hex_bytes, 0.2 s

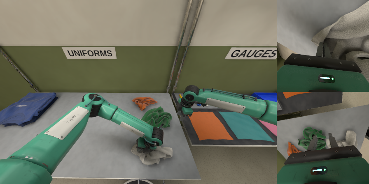R 286 536 377, 0 100 0, 1 0 -100, 40. L 6 682 220, -43 90 0, 90 43 0, 4. Base. Head 0 40. Camera 1506, 0 64 76, 100 0 0

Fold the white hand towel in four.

800800800800800800A288008008008067FA803FFF800800800800800
